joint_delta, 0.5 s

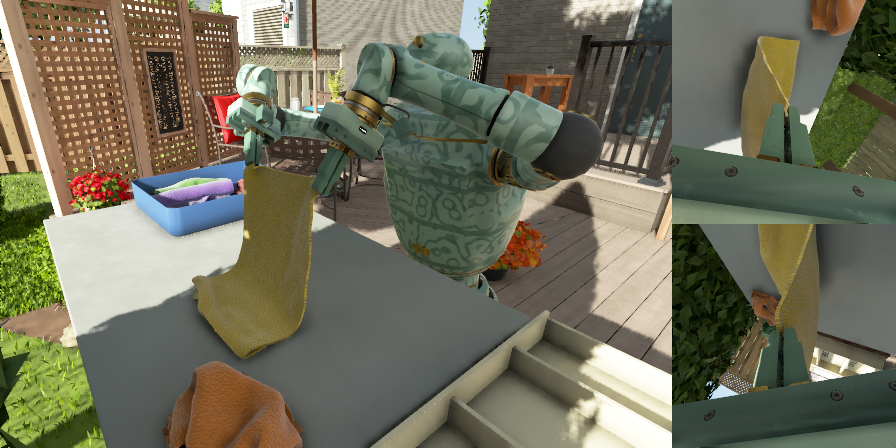R joints 114 44 -68 102 -107 78 117, 618 -100 1039, 42 60 -67, -84 0 -54, 3. L joints 128 35 -80 102 118 -111 13, 612 132 1041, 54 -7 -84, 84 1 54, 3. Torso joints 151. Base. Camera 975 620 1232, -58 -72 -39, -78 62 1

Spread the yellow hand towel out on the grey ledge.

R549437514358494484389497 L509454551381399527393497 B500500500
